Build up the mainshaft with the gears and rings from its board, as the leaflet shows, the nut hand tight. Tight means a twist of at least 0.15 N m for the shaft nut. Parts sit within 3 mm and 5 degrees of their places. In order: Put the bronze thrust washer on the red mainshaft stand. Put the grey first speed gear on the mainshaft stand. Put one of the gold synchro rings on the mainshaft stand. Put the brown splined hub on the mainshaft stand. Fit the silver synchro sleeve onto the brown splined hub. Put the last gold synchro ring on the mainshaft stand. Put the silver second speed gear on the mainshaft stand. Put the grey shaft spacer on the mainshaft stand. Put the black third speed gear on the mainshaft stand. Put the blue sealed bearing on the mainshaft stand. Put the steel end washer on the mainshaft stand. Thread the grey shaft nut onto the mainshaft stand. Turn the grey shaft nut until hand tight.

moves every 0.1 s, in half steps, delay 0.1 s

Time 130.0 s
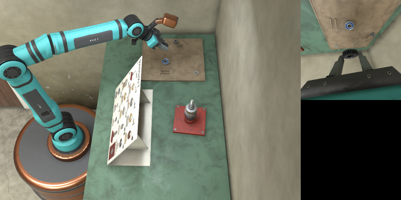C556 R512808536563576516476499597045

R553430381500544498500
R551432379498544499500
R552438375498544499500
R548444373497542499500
R547450371497540499500
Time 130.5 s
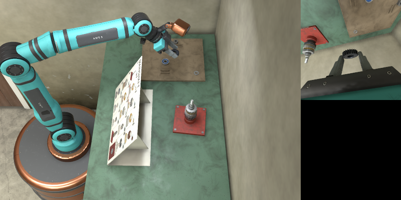C556 R524794510565576495508499600045

R545458367497538499500
R541470364497536499500
R535484361499534498500
R531500360499528498500
R525516363499522498500
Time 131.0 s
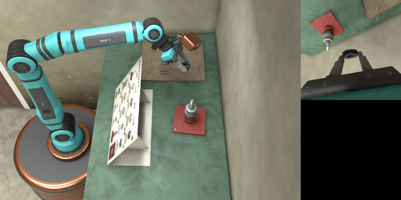C556 R534786481561576477535499594045

R522528368497514500500
R518540384497508500500
R514552405
R508560439
R503564467
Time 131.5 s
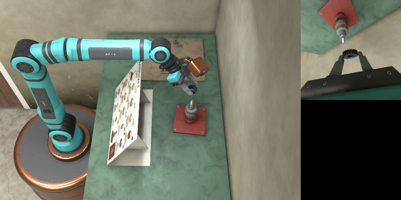C556 R539793454559575471545500589045

R498558487
R497546497
R497532500
R499520501
hold
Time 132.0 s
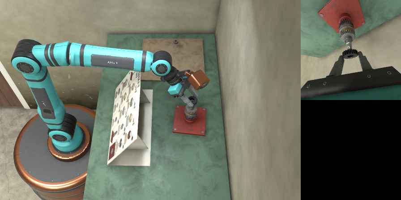C556 R540805450559575470545500589045

hold
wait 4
R496498502
hold
hold
R499496501
